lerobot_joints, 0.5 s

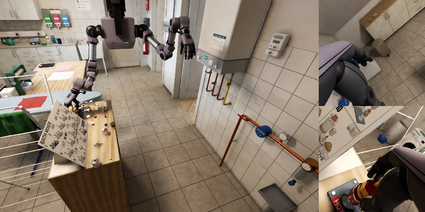R joints 8 11 87 -20 -73 56, 494 -430 109, -1 -1 -100, 59 -81 0, 43, tips 15 18 124, 23 76 125, 5 76 125, -11 40 66, -27 38 59. L joints 57 26 95 27 -115 3, 593 425 530, 0 0 -100, -100 0 0, 96, tips 15 12 123, 26 -105 124, 5 -106 125, -16 -106 122, -40 -102 103. Torso joints 765. Base. Camera 1602 -21 831, -80 22 -57, 25 97 3
{"right_j1.pos": 7.7, "right_j2.pos": 11.2, "right_j3.pos": 87.0, "right_j4.pos": -19.5, "right_j5.pos": -73.5, "right_j6.pos": 56.3, "right_grip.pos": 45, "right_thumb_x.pos": 14.9, "right_thumb_y.pos": 17.6, "right_thumb_z.pos": 124.0, "right_index_x.pos": 23.1, "right_index_y.pos": 75.5, "right_index_z.pos": 125.2, "right_middle_x.pos": 5.0, "right_middle_y.pos": 75.6, "right_middle_z.pos": 125.0, "right_ring_x.pos": -11.3, "right_ring_y.pos": 40.3, "right_ring_z.pos": 65.7, "right_little_x.pos": -27.1, "right_little_y.pos": 37.8, "right_little_z.pos": 59.5, "left_j1.pos": 57.0, "left_j2.pos": 26.5, "left_j3.pos": 95.1, "left_j4.pos": 27.4, "left_j5.pos": -114.6, "left_j6.pos": 2.5, "left_grip.pos": 100, "left_thumb_x.pos": 15.0, "left_thumb_y.pos": 12.0, "left_thumb_z.pos": 123.1, "left_index_x.pos": 25.9, "left_index_y.pos": -105.4, "left_index_z.pos": 124.4, "left_middle_x.pos": 5.0, "left_middle_y.pos": -106.2, "left_middle_z.pos": 125.3, "left_ring_x.pos": -16.1, "left_ring_y.pos": -106.3, "left_ring_z.pos": 121.7, "left_little_x.pos": -39.7, "left_little_y.pos": -102.0, "left_little_z.pos": 103.2, "t1.pos": 764.6, "forward.pos": 0.0, "left.pos": 0.0, "turn_left.pos": 0.0}

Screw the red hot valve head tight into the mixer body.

{"right_j1.pos": 1.0, "right_j2.pos": 27.1, "right_j3.pos": 94.8, "right_j4.pos": 26.2, "right_j5.pos": -58.2, "right_j6.pos": 1.9, "right_grip.pos": 45, "right_thumb_x.pos": 14.8, "right_thumb_y.pos": 17.9, "right_thumb_z.pos": 124.1, "right_index_x.pos": 23.4, "right_index_y.pos": 75.1, "right_index_z.pos": 125.1, "right_middle_x.pos": 5.0, "right_middle_y.pos": 75.0, "right_middle_z.pos": 125.0, "right_ring_x.pos": -11.6, "right_ring_y.pos": 40.6, "right_ring_z.pos": 65.0, "right_little_x.pos": -27.5, "right_little_y.pos": 38.2, "right_little_z.pos": 58.9, "left_j1.pos": 57.0, "left_j2.pos": 26.4, "left_j3.pos": 95.1, "left_j4.pos": 27.4, "left_j5.pos": -114.5, "left_j6.pos": 2.5, "left_grip.pos": 100, "left_thumb_x.pos": 15.0, "left_thumb_y.pos": 11.9, "left_thumb_z.pos": 123.1, "left_index_x.pos": 25.9, "left_index_y.pos": -105.4, "left_index_z.pos": 124.4, "left_middle_x.pos": 5.0, "left_middle_y.pos": -106.2, "left_middle_z.pos": 125.3, "left_ring_x.pos": -16.1, "left_ring_y.pos": -106.3, "left_ring_z.pos": 121.7, "left_little_x.pos": -39.7, "left_little_y.pos": -102.0, "left_little_z.pos": 103.2, "t1.pos": 764.6, "forward.pos": 0.1, "left.pos": 0.0, "turn_left.pos": 0.0}
